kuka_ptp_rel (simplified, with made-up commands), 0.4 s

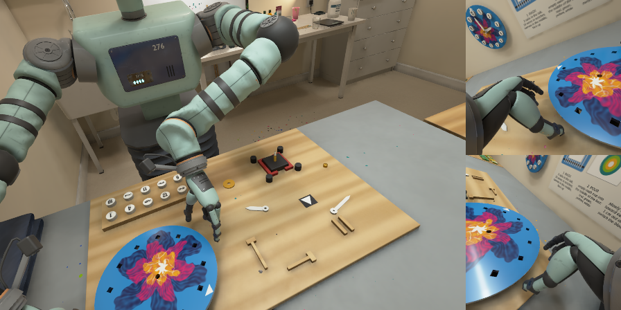R joints 61 43 -28 57 103 -77 8, 661 -237 52, -16 30 -94, 89 46 0, 48, tips 13 -2 104, 13 80 104, 5 37 62. L joints 101 29 -99 97 71 -85 164, 551 -25 51, 16 -30 -94, -88 -47 0, 48, tips 13 2 104, 13 -81 105, 5 -37 62. Torso joints 201. Base. Camera 876 -46 480, -74 25 -62, 40 91 -10

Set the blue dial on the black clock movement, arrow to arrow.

R: PTP_REL {A1 -1.03, A2 -1.35, A3 -0.24, A4 -0.58, A5 -1.40, A6 1.94, A7 -1.30}
R: GRIP(48.4)
L: PTP_REL {A1 -1.73, A2 -2.27, A3 -0.30, A4 -3.21, A5 -1.40, A6 0.64, A7 -0.10}
L: GRIP(48.2)
